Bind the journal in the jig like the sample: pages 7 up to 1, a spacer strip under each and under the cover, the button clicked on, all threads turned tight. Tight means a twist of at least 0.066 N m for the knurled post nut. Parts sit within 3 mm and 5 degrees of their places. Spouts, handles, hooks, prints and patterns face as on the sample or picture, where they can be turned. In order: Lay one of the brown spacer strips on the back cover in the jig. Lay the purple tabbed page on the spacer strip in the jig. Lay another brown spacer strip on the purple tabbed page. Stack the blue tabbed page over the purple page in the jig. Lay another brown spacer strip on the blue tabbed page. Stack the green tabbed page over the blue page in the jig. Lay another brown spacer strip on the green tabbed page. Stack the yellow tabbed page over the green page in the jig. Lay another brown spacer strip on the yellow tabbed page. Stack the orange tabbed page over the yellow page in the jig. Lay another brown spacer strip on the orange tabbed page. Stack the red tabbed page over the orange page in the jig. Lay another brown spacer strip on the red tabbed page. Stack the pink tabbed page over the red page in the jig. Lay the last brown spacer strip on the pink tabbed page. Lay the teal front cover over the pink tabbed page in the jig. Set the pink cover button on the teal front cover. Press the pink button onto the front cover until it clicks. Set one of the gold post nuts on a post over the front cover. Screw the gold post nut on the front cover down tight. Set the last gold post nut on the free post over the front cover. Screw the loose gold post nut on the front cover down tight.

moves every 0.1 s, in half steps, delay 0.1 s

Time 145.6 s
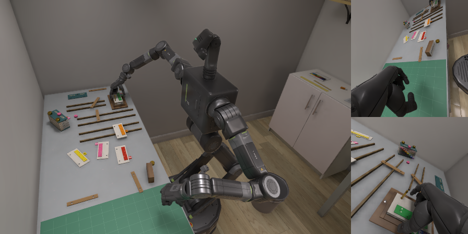C536 R406724615507598483407500464057t515498624i515596625m506544574r490540566l478539560e490635632 L510704387500600500589500455013t517473606i517433608m506457574r490460566l479461560e600682391

R498442504
R491454520
R484464534
R485476537
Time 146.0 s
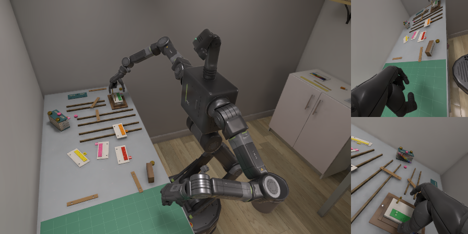C536 R405713617507598483407500464058t515498624i515596625m506544574r490540566l478539560e491631632 L510704387500600500589500455013t517473606i517433608m506457574r490460566l479461560e600682391

R486482529
R490492515
R496496505
hold
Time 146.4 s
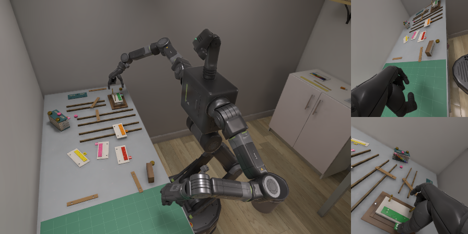C536 R403710623507598483407500464058t515498624i515596625m506544574r490540566l478539560e491633632 L510704387500600500589500455013t517473606i517433608m506457574r490460566l479461560e600682391

hold
hold
R494490488t500502500i500496500
R488478479502500501500t500506499i500490495
R478462458504500502500t500510494i500487488
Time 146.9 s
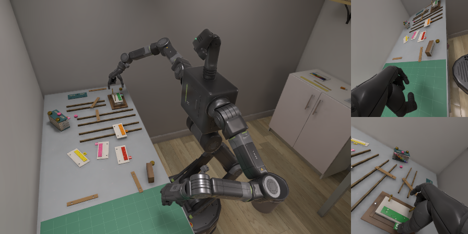C536 R402709622507598483407500464055t515499624i515593625m506544574r490540566l478539560e491632632 L510704387500600500589500455013t517473606i517433608m506457574r490460566l479461560e600682391

R468458441505498503500t500512486i501487483
R457476418509498504500t501512484i501490488
R450506401511498505500t501510488i501490494
R443540396511498505500t501512494i501490499
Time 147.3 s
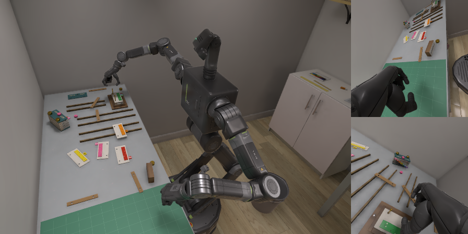C536 R395703609505599488407500463031t516514610i516576608m506544574r490540566l478539560e487637631 L510704387500600500589500455013t517473606i517433608m506457574r490460566l479461560e600682391

R440564394511498505500t501510498i501489500
R441576396511500505500t501511499i501495500
R444572403512500508500t500502500i500499499
R455564419510498507500t500498499i501498498m500500499r500501498l501501498
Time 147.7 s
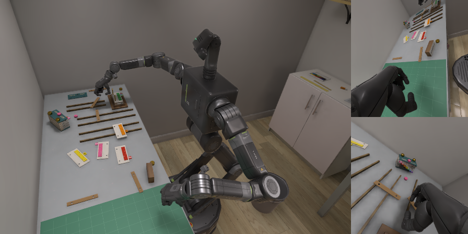C536 R383716588502600494408500462013t517527606i517566608m506544574r490540566l478539560e477662622 L510704387501600500589500455013t517473606i517433608m506457574r490460566l479461560e600682391

R466550437508498506500t500496500i500498500m500500501r500501500l501500500
R479536461t500502500
R490526480504500502500r500500501l500500501
R496516494t501504500
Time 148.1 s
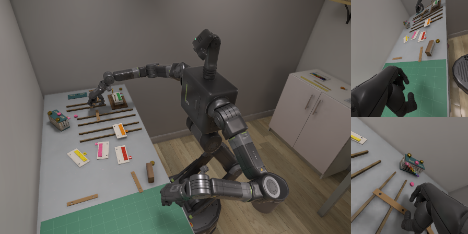C536 R377726577499600499408498461013t517526606i518564608m507544574r490541566l479539560e472670614 L510704387501600500589500455013t517473606i517433608m506457574r490460566l479461560e600682391

R501512498t500501499i500498499m500500499
R502508501t500503499i500496499m500500497r500500497l500500498
R500506500t500499500i500499500m499500500r500499500l500500499
Rt500502500i500499500m500500499r500500499
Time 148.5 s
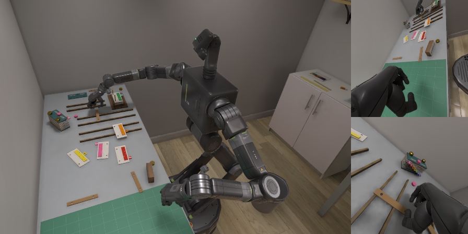C536 R377728576499600499408499461009t517529606i518562607m507544573r490541565l479539559e472671613 L510704387500600500589500455013t517473606i517433608m506457574r490460566l479461560e600682391

Rt500501501i499502501m500500502r500500502l500500501
Rr500500501
Ri500502500
hold
